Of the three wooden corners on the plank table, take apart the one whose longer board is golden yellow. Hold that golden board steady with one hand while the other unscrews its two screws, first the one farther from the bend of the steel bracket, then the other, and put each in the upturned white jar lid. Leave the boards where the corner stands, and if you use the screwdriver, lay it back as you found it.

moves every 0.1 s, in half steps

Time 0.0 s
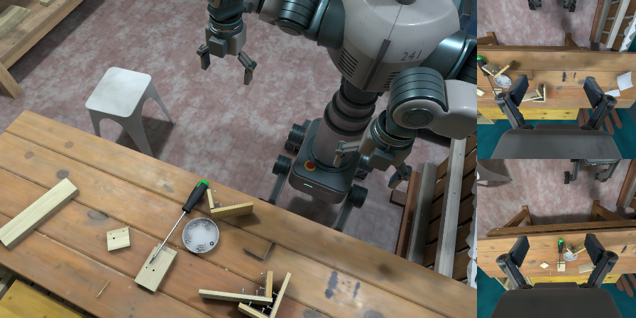C559 R494642396501600500591499458096e459613463 L562644332500600500590500457096e641602322

R501496501 L501498501
R504490501e495508490 L503490503e493510493
R506476502499500501500e489512479 L506474502499500501500e490518491
R506460502e490506475 L504458501e487510491
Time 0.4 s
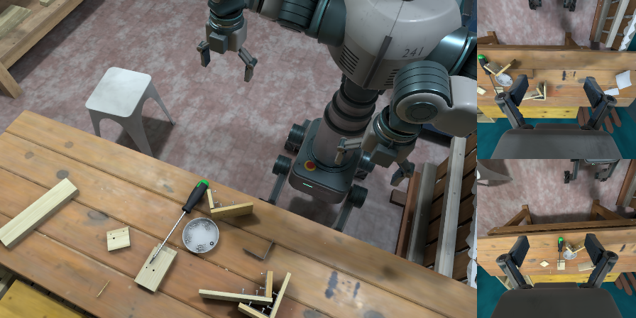C559 R494639397500600499591500458096e458614461 L562640332500600500590500457096e641604321

R504448504499500499500e491500471 L503448503e481504497
R503448503e494494473 L503450503e482496500
R503456500e496488478 L501456501e486490501
R504460498e497482482 L503460500e487486502
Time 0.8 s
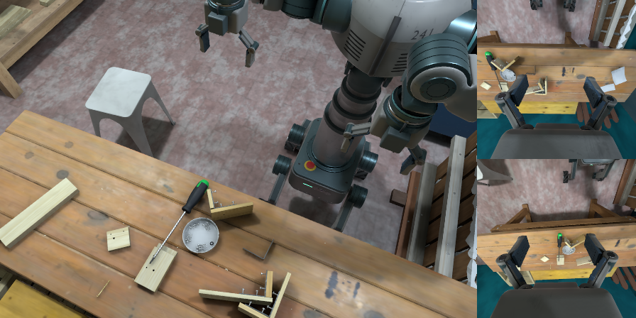C559 R494628397500600499591499458096e456612456 L562630332499600500590500457096e638602321

R503460500e501472490 L504462498e489484504
R503466500e503464500 L503468500e489488504
R503480500e503472503 L503482500e489500501
R503494500503500500500 Le490510499
